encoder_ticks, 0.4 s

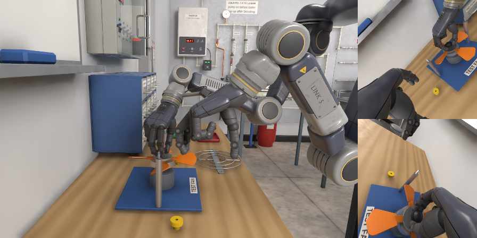R joints -26 42 21 68 15 -84 -52, 570 5 118, 0 0 -100, 50 87 0, 21, tips 15 30 124, 24 64 125, 6 67 125, -10 41 65, -21 39 59. L joints -10 23 24 116 9 -104 -25, 463 218 197, 0 0 -100, -97 26 0, 84, tips 15 3 124, 24 -97 126, 7 -96 125, -10 -40 66, -21 -39 59. Torso joints 536. Base. Camera 522 693 359, 1 -98 -21, -100 -1 2
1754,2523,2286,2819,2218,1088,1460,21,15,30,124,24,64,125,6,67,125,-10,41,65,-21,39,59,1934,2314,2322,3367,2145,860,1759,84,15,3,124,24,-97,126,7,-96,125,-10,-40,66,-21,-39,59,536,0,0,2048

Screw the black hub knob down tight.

1584,2450,2307,2938,1825,1205,2152,4,18,55,115,22,50,120,5,52,119,-10,41,61,-20,39,56,1934,2314,2322,3366,2144,861,1759,85,15,3,124,24,-97,126,7,-97,125,-10,-40,66,-22,-39,59,536,0,0,2048
